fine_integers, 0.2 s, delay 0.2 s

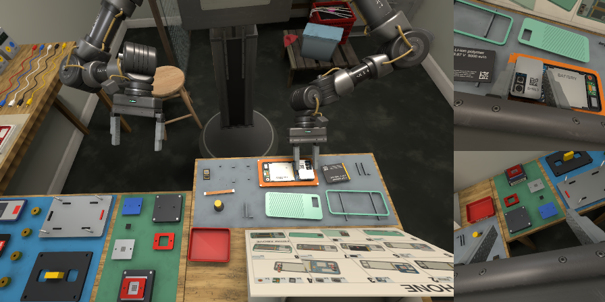R 543 -292 206, 74 -19 -64, -24 -97 1, 110. L 563 184 39, 82 -4 -58, -5 -100 0, 45. Camera 874 -42 675, -52 -3 -85, 5 100 -6
54256,-29224,20575,27365,-3239,12723,10953,56295,18392,3877,27644,-664,14351,4484

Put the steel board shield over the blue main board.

54255,-29242,20575,27358,-3250,12723,10953,56307,18280,3162,27713,-730,14381,4984
